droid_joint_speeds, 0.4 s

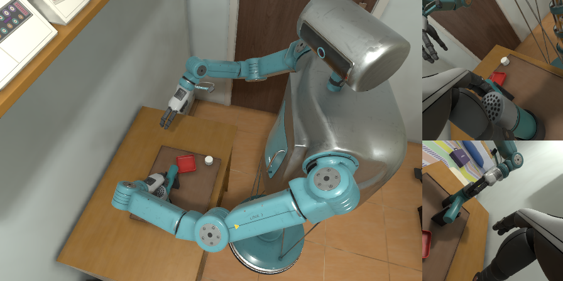R joints 34 31 -27 104 59 -68 -36, 508 -143 267, 30 6 -95, 38 91 18, 96, tips 15 -12 123, 21 106 124, 4 106 125. L joints 59 19 -50 49 86 -86 -89, 514 147 179, 0 0 -100, 28 96 0, 69, tips 15 -5 125, 21 -88 126, 4 -89 126. Torso joints 449. Base. Camera 274 527 1107, 7 -57 -82, -99 -12 0

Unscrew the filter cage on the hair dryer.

[0.00, 0.00, 0.00, 0.00, 0.00, 0.00, 0.00, 0.00, 0.000, 0.000, 0.000, 0.000, 0.000, 0.000, 0.000, 0.000, 0.000, 0.01, -0.01, 0.00, -0.03, 0.00, -0.01, -0.03, 0.39, 0.001, -0.019, 0.000, 0.000, 0.018, 0.000, 0.000, 0.022, 0.000, 0.000, 0.000, 0.000, 0.000]
